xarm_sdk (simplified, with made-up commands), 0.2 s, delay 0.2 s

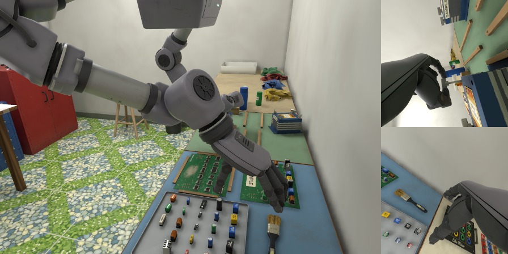R 219 -351 1000, 0 0 -100, 100 0 0, 96, tips 15 -12 123, 26 105 124, 5 106 125, -16 106 122, -40 102 103. L 91 490 899, -43 82 -38, -83 -52 -18, 14, tips 14 -25 109, 22 -63 110, 5 -44 63, -12 -43 57, -28 -40 51. Base. Camera 224 -766 1316, -25 88 -40, 96 26 -2
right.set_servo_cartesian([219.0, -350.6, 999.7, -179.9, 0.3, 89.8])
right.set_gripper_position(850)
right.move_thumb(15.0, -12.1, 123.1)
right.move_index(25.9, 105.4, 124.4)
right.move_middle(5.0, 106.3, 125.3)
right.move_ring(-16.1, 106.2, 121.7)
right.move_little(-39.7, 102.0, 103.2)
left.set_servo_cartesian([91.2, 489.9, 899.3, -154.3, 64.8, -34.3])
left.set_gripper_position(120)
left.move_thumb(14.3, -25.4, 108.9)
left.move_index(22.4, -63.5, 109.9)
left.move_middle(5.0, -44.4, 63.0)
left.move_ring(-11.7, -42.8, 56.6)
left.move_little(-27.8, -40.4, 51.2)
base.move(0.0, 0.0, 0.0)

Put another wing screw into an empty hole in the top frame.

right.set_servo_cartesian([218.9, -350.6, 999.7, -179.9, 0.2, 89.8])
right.move_thumb(15.0, -12.0, 123.1)
left.set_servo_cartesian([91.3, 490.0, 896.0, -154.5, 64.8, -34.5])
left.set_gripper_position(0)
left.move_thumb(15.3, -31.6, 106.5)
left.move_index(22.5, -58.3, 107.6)
left.move_middle(5.0, -44.4, 62.8)
left.move_ring(-11.6, -42.8, 56.4)
left.move_little(-27.5, -40.1, 51.4)
